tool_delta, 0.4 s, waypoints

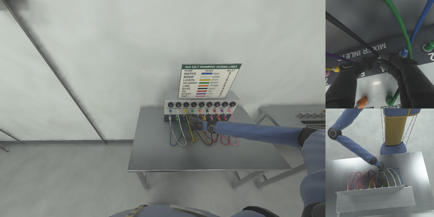R 281 809 717, 2 61 79, -94 -25 22, 7, tips 0 -17 177, 15 11 177, -15 13 178. Base. Camera 1745, 0 68 73, 100 0 0

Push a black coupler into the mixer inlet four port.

R500500502500499500511t500495500i500510501m500509500 B500500500
